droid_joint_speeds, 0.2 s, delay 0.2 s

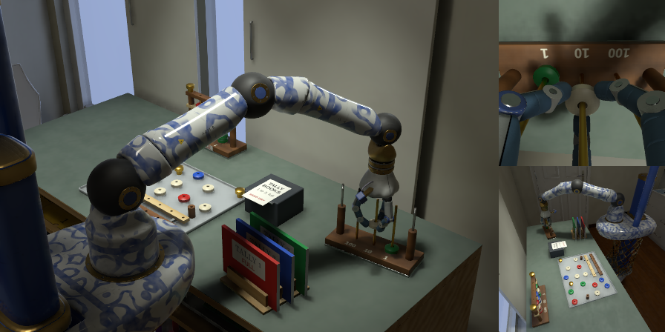R joints 8 66 -30 58 31 64 -104, 631 -224 93, 0 1 -100, 38 92 1, 28, tips 0 -20 146, 19 11 146, -21 12 146. Torso joints 570. Base. Camera -578 -989 1029, 62 61 -49, 70 -72 -1

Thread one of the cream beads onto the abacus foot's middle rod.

[0.00, 0.01, 0.00, 0.00, 0.00, -0.01, 0.00, 0.91, 0.000, 0.000, 0.000, 0.000, 0.000, 0.000, 0.000, 0.000, 0.000, 0.000, 0.000, 0.000, 0.00]
